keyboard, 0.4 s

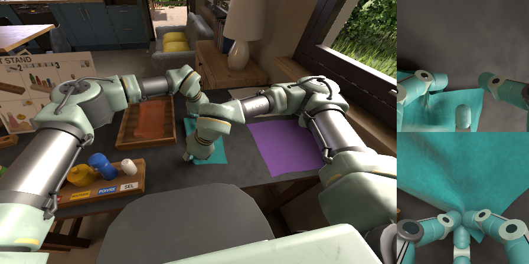R -18 459 290, -23 95 19, 11 22 -97, 2, tips 0 -10 147, 8 3 146, -8 3 146. L 21 453 513, 25 91 34, 44 -42 80, 37, tips 0 27 147, 23 -13 146, -23 -13 147. Base. Head -10 48. Camera 484, 0 75 66, 100 0 0

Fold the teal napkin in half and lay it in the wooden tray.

R> x2 L> f6 k1 j1
